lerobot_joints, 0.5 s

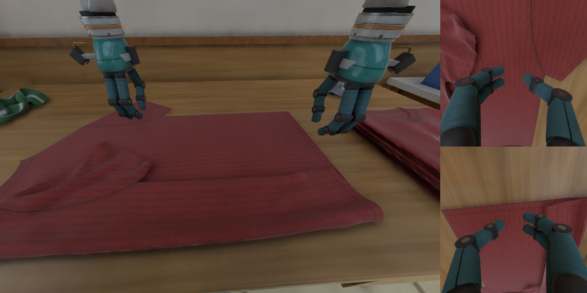R joints 55 50 -43 98 -111 99 48, 463 -225 876, 1 2 -100, -100 -2 -1, 31, tips 0 -25 145, 12 23 147, -12 23 147. L joints 81 50 -79 77 -91 78 44, 532 208 873, 0 0 -100, 100 0 0, 31, tips 0 24 145, 12 -23 146, -12 -23 146. Torso joints 487. Base. Head 0 42. Camera 189 -2 1051, 74 0 -67, 0 -100 0
{"right_j1.pos": 55.2, "right_j2.pos": 49.7, "right_j3.pos": -42.7, "right_j4.pos": 97.7, "right_j5.pos": -111.2, "right_j6.pos": 99.2, "right_j7.pos": 47.9, "right_grip.pos": 24, "right_thumb_x.pos": 0.0, "right_thumb_y.pos": -24.6, "right_thumb_z.pos": 145.4, "right_index_x.pos": 11.5, "right_index_y.pos": 23.4, "right_index_z.pos": 146.6, "right_middle_x.pos": -11.5, "right_middle_y.pos": 23.3, "right_middle_z.pos": 146.8, "left_j1.pos": 81.3, "left_j2.pos": 49.7, "left_j3.pos": -79.0, "left_j4.pos": 77.2, "left_j5.pos": -90.5, "left_j6.pos": 77.8, "left_j7.pos": 43.9, "left_grip.pos": 24, "left_thumb_x.pos": 0.0, "left_thumb_y.pos": 24.4, "left_thumb_z.pos": 145.3, "left_index_x.pos": 11.5, "left_index_y.pos": -23.2, "left_index_z.pos": 146.3, "left_middle_x.pos": -11.5, "left_middle_y.pos": -23.4, "left_middle_z.pos": 146.2, "t1.pos": 486.9, "forward.pos": 0.0, "left.pos": 0.0, "turn_left.pos": 0.0, "pan.pos": 0.0, "tilt.pos": 42.0}

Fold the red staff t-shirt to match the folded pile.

{"right_j1.pos": 54.9, "right_j2.pos": 50.0, "right_j3.pos": -42.5, "right_j4.pos": 98.4, "right_j5.pos": -111.1, "right_j6.pos": 99.2, "right_j7.pos": 48.1, "right_grip.pos": 25, "right_thumb_x.pos": 0.0, "right_thumb_y.pos": -25.1, "right_thumb_z.pos": 145.5, "right_index_x.pos": 11.5, "right_index_y.pos": 23.2, "right_index_z.pos": 146.5, "right_middle_x.pos": -11.5, "right_middle_y.pos": 23.3, "right_middle_z.pos": 147.0, "left_j1.pos": 81.1, "left_j2.pos": 50.3, "left_j3.pos": -78.8, "left_j4.pos": 78.4, "left_j5.pos": -90.6, "left_j6.pos": 77.5, "left_j7.pos": 44.6, "left_grip.pos": 24, "left_thumb_x.pos": 0.0, "left_thumb_y.pos": 24.7, "left_thumb_z.pos": 145.4, "left_index_x.pos": 11.5, "left_index_y.pos": -23.7, "left_index_z.pos": 146.0, "left_middle_x.pos": -11.5, "left_middle_y.pos": -23.9, "left_middle_z.pos": 146.2, "t1.pos": 486.9, "forward.pos": 45.8, "left.pos": 26.9, "turn_left.pos": -9.1, "pan.pos": 0.0, "tilt.pos": 42.0}
